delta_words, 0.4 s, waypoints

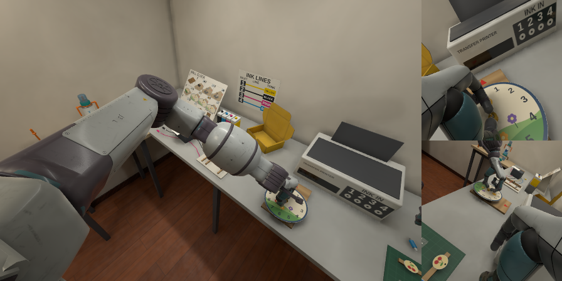R 740 581 233, -8 99 -9, -84 -1 55, 27, tips 22 25 153, 22 90 155, 9 54 93. L 324 678 385, 10 99 -11, -72 -1 -70, 2, tips 24 -41 133, 27 -71 135, 9 -56 79. Base. Camera 718, 0 66 75, 100 0 0

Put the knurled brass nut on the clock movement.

R right 1 up 1 cw 1 open 1t500500500i500500500m500500500 L right 3 down 1 away 1 tipnear 1 cw 31 close 1t501492497i501507497m500500500 B500500500
